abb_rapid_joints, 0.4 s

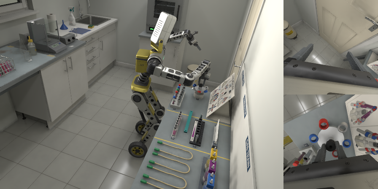R joints 79 8 -74 74 -104 101 -9, 486 1 912, 0 0 -100, 95 -30 0, 31. L joints -12 85 41 118 -113 85 42, 432 474 1094, 66 26 -71, 37 -93 0, 110. Torso joints 369. Base. Camera 210 -1793 1886, -12 83 -55, 98 19 6
T_ROB_R: MoveAbsJ [79.4,8.0,-74.5,74.4,-104.0,100.5,-9.0], vmax, fine, tool0;
T_ROB_R: g_MoveTo 30.7;
T_ROB_L: MoveAbsJ [-12.3,84.5,41.0,117.8,-113.4,85.4,42.4], vmax, fine, tool0;
T_ROB_L: g_MoveTo 110.0;
Set_torso [369.4];
Set_base [0.0,0.0,0.0];

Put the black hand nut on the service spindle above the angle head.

T_ROB_R: MoveAbsJ [78.1,7.7,-72.6,74.5,-105.8,101.6,25.5], vmax, fine, tool0;
T_ROB_R: g_MoveTo 0.2;
Set_base [-0.1,0.0,0.0];
